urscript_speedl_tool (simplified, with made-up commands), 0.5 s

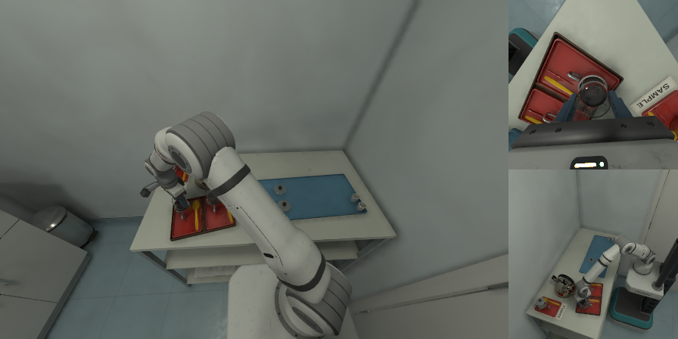R -331 638 422, 0 100 0, -79 0 61, 58. Base. Camera 1571, 0 72 69, 100 0 0

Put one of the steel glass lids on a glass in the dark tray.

speedl(in_tool([0.001, 0.000, -0.008, 0.00, 0.00, 0.00]), a=5)
rq_move(95)
set_base([0.000, 0.000, 0.000])
